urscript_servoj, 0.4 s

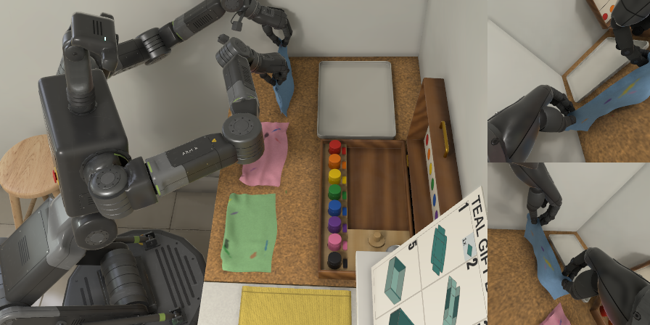R joints 102 1 -90 79 -132 77 -106, 602 118 123, 16 0 -99, 98 15 15, 0, tips 15 40 123, 23 54 125, 6 53 124, -10 43 56, -22 42 51. L joints 68 35 -28 79 53 -73 -11, 685 276 121, 21 1 -98, -87 46 -18, 0, tips 16 -42 125, 23 -58 125, 7 -54 127, -10 -43 56, -22 -42 51. Torso joints 174. Base. Camera 114 -1193 1433, 17 62 -77, 93 -36 -8
servoj([1.7879, 0.0106, -1.5643, 1.3792, -2.3078, 1.3466, -1.8482]) # right
rq_move(255) # right
set_thumb([0.015, 0.040, 0.123]) # right
set_index([0.023, 0.054, 0.125]) # right
set_middle([0.006, 0.053, 0.124]) # right
set_ring([-0.010, 0.043, 0.056]) # right
set_little([-0.022, 0.042, 0.051]) # right
servoj([1.1830, 0.6105, -0.4809, 1.3868, 0.9326, -1.2811, -0.1940]) # left
rq_move(255) # left
set_thumb([0.016, -0.042, 0.125]) # left
set_index([0.023, -0.058, 0.125]) # left
set_middle([0.007, -0.054, 0.127]) # left
set_ring([-0.010, -0.043, 0.056]) # left
set_little([-0.022, -0.042, 0.051]) # left
set_torso([0.174])
set_base([0.000, 0.000, 0.0000])

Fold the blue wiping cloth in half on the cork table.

servoj([1.8506, 0.0201, -1.5469, 1.3728, -2.3253, 1.3766, -1.9146]) # right
rq_move(254) # right
set_thumb([0.016, 0.048, 0.121]) # right
set_index([0.022, 0.049, 0.123]) # right
set_middle([0.006, 0.050, 0.123]) # right
set_ring([-0.011, 0.042, 0.056]) # right
set_little([-0.021, 0.042, 0.052]) # right
servoj([1.2234, 0.5949, -0.4469, 1.3877, 0.9636, -1.2505, -0.2188]) # left
rq_move(254) # left
set_thumb([0.016, -0.054, 0.120]) # left
set_index([0.023, -0.055, 0.124]) # left
set_middle([0.006, -0.045, 0.123]) # left
set_ring([-0.011, -0.044, 0.055]) # left
set_little([-0.021, -0.042, 0.051]) # left
set_base([0.000, 0.000, 0.0002])
